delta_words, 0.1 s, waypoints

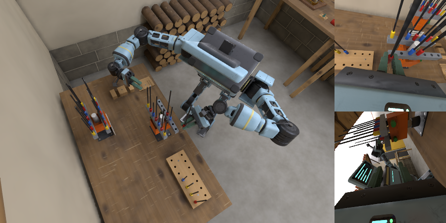R -105 938 670, 82 0 -57, 0 100 0, 44. L 150 882 383, -77 57 -28, -33 0 94, 14. Base. Camera 1876, 6 88 47, 100 -7 0

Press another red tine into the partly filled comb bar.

R right 0 tipaway 0 L left 32 up 6 away 70 ccw 4 close 14 B500500500
